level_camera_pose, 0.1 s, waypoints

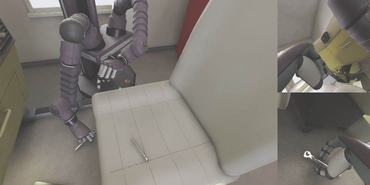R -271 801 363, 0 100 0, 82 0 -57, 26, tips 15 21 139, 24 63 140, 6 62 140, -9 32 70, -22 32 63. L -153 438 430, -38 58 -72, 26 81 52, 0, tips 22 -47 90, 16 -43 141, 6 -35 80, -9 -32 71, -22 -32 63. Camera 820, 3 74 67, 100 -4 0
R432700341500600500582500443026t500500500i500500500m500500500r500500500l500500500 L462610357462558428526581552000t500500500i500500500m500500500r500500500l500500500

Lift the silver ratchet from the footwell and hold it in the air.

R432702341500600500581500442026m500501500l500500499 L462609357462558428526581552000m500500501
